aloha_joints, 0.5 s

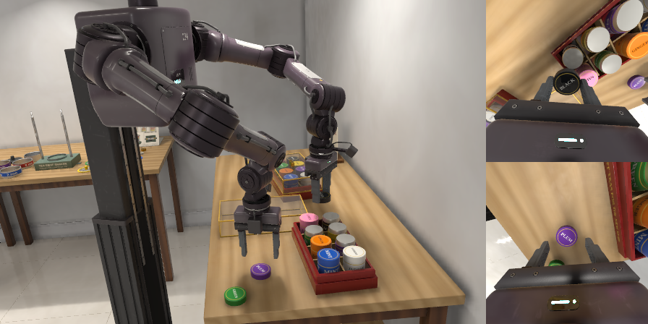R joints 68 27 -112 103 -62 -26 70, 334 -84 64, 0 0 -100, 100 5 0, 72. L joints 72 33 -95 88 -74 -14 -58, 469 136 132, -1 0 -100, -38 -93 1, 53. Torso joints 878. Base. Camera 566 -909 613, -28 90 -33, 96 28 -7
[1.259, 0.569, -1.666, 1.538, -1.294, -0.248, -1.010, 0.48, 1.195, 0.477, -1.954, 1.794, -1.088, -0.449, 1.228, 0.65, 0.878, 0.000, 0.000, 0.000]

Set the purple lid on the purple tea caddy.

[1.322, 0.481, -1.728, 1.450, -1.266, -0.189, -1.030, 0.39, 1.193, 0.475, -1.955, 1.791, -1.087, -0.450, 1.229, 0.65, 0.878, 0.000, 0.000, 0.000]
